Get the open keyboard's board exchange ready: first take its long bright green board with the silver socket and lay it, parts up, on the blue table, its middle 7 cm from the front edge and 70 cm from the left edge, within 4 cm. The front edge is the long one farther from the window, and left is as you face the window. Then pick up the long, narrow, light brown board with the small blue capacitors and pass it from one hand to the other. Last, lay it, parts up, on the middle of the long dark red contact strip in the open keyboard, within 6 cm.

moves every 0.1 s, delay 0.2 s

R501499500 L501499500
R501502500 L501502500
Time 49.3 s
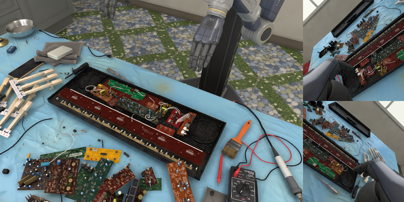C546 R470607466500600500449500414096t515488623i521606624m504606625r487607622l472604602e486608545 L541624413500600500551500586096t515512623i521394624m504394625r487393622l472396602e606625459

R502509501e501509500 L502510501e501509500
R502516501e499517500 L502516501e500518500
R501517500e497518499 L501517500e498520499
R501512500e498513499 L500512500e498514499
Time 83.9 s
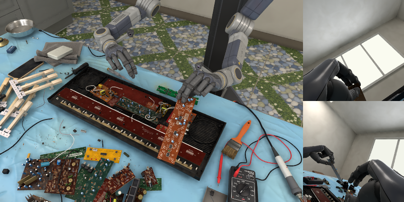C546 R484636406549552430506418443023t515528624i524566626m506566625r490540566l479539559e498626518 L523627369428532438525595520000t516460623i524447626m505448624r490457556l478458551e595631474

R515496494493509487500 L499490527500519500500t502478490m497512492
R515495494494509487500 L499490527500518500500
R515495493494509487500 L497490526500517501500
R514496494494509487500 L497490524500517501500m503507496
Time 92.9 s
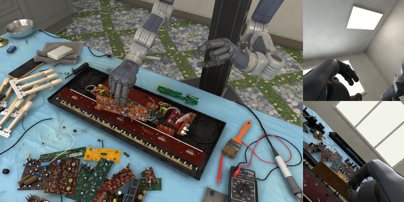C546 R473651385470587461468452418000t516539623i524552625m507552625r490543556l478542551e513629503 L537612394406532488532595504024t515473624i524434626m506434625r490460566l478461560e609634471

R494507500497508501500
R497503500
hold
R500499501500501501500
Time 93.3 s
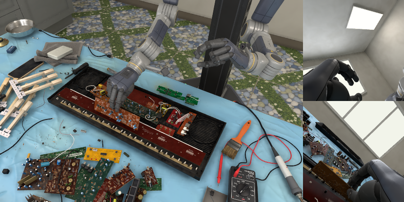C546 R470656385463585462456448426000t516539623i524552625m507552625r490543556l478542551e519629500 L537612393406532488532595504024t515473624i524434626m506434625r490460566l478461560e609634471

R500498501
hold
hold
hold
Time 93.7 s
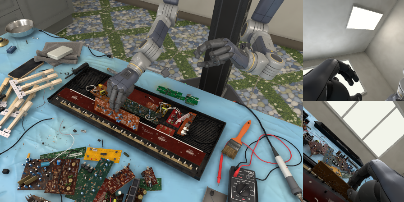C546 R469656385462585463456448427000t516539623i524552625m507552625r490543556l478542551e519629500 L537612394406532488532595504024t515473624i524434626m506434625r490460566l478461560e609634471

hold
R500498501
Rt502515494m498490494
R500499501
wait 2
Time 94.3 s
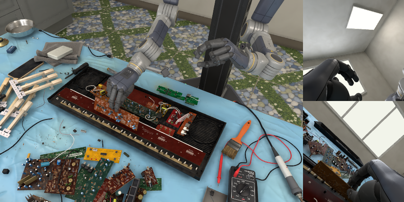C546 R469656385462585463456448427000t516539623i524552625m507552625r490543556l478542551e519629500 L537612394406532488532595504024t515473624i524434626m506434625r490460566l478461560e609634471

R500503502498499502500t501514495i498492497
R500508503497497504500t501512496i498493497m498492495
R500511504496497505500t501511497i499494498m498492496
R501512504495497505500t501510497m498493497
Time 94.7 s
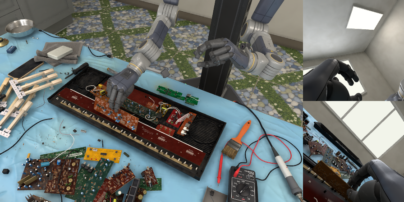C546 R469657385461583461458446427000t516539623i524552625m507551625r490543556l478542551e519629500 L537612393406532488532595504024t515473624i524434626m506434625r490460566l478461560e609634471

R504511505496498504500t501510497i499495498m499494497
R504509507497499502500t501509497m499495497
R504507507497500502500
R504508507497500502500
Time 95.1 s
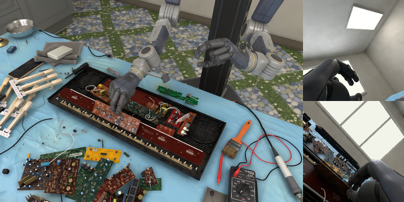C546 R470662386457578455464439429000t516538624i524553626m506551625r490543556l478542551e522631503 L537612394406532488532595504024t515473624i524434626m506434625r490460566l478461560e609634471

R503506506497500502500i499495498m500496498
R503505505498500501500m501497499
R502504504t500510497
R501502502500500500500m500496498
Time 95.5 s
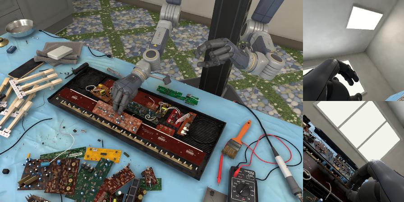C546 R471665389455575451466435432000t516537624i524553626m505552625r490543556l478542551e523632506 L537612394406532488532595504024t515473624i524434626m506434625r490460566l478461560e609634471

hold
hold
Rt499508497i499496498m500497498
Rt500503499i500499499m500499499
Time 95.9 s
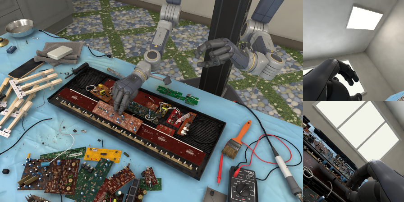C546 R471665389455574451467434432001t517536625i524553625m506552625r490543556l478542551e523632507 L537612394406532488532595504024t515473624i524434626m506434625r490460566l478461560e609634471

R501501502t500499500i500501500m500501500
R501501502500500500500t500498500i500502500m500502500
Rt500497500i500503500m500504500
Rt500496500i500504500m500505501
R500498500t499493500i500510500m500509501r500498504l500498504
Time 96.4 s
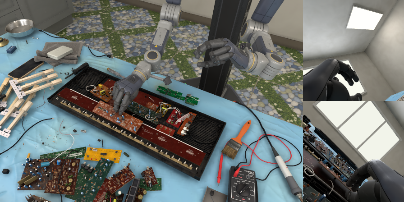C546 R471666389455574451467434432005t517534625i525555625m506553624r490543556l478542551e523632507 L537612394406532488532595504024t515473624i524434626m506434625r490460566l478461560e609634471

Rt499492499i499508500r500499503l500499503
Rt498493499i499505500m500506500r500498507l501498506
Rt499497500r500499504l500500503
Rt499502500r500500504l500500503
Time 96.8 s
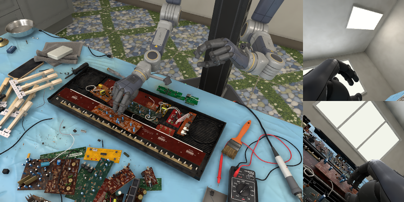C546 R471665389455574451467434432018t516529624i524563625m506562625r490542558l478541553e523632507 L537612394406532488532595504024t515473624i524434626m506434625r490460566l478461560e609634471

Rr500500502l500500502
R501498503t500503500r500500502
R502498504r500500502
R503498505r500500502l501500501
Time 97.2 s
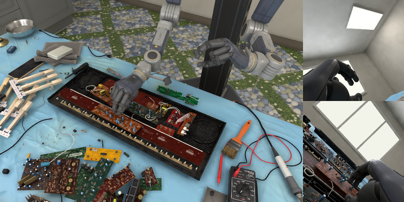C546 R471666389455574451466435432022t515527624i524564625m506564625r490541563l478540557e523632507 L537612394406532488532595504024t515473624i524434626m506434625r490460566l478461560e609634471

R503497505r500499501
R503497505r500499501
R503494504501500499500l500499501
R502491504502500499500
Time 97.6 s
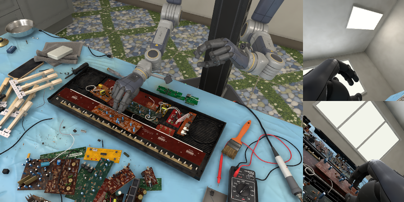C546 R472665391455574451466434432020t515529624i524564625m506564625r490541566l479540559e524633509 L537612394406532488532595504024t515473624i524434626m506434625r490460566l478461560e609634471

R501485504503500498500
R501480504505500497500
R502474507507500497500
R502471512508500496500
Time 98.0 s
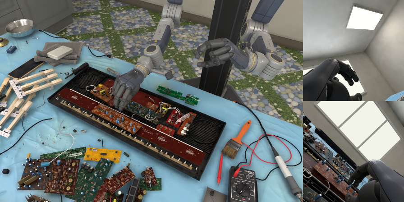C546 R473661393456576453465437431020t515529624i524564625m506564625r490540566l479539560e526633510 L537612394406532488532595504024t515473624i524434626m506434625r490460566l478461560e609634471

R501467517509500494500
R501465520510499494500
R501471517509499495500
R501480512506499496500
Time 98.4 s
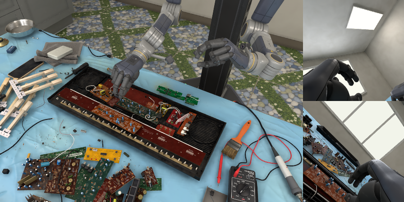C546 R473649398461584462461448424020t515529624i524564625m506564625r490540566l479539560e523633512 L537612394406532488532595504024t515473624i524434626m506434625r490460566l478461560e609634471

R500490506503500498500
R500496502
hold
hold
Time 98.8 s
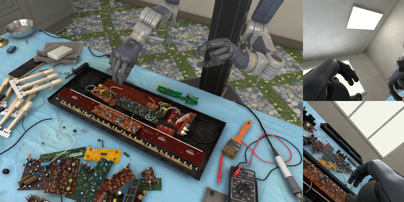C546 R474640403467589470459458419020t515529624i524564625m506564625r490540566l479539560e521633511 L537612394406532488532595504024t515473624i524434626m506434625r490460566l478461560e609634471

hold
hold
hold
hold
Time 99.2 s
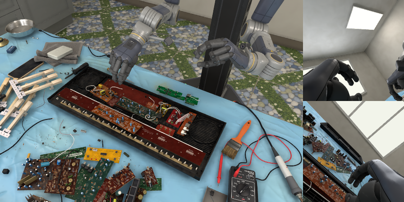C546 R474640403467589470459458419020t515529624i524564625m506564625r490540566l479539560e521633510 L537612394406532488532595504024t515473624i524434626m506434625r490460566l478461560e609634471

hold
hold
hold
hold
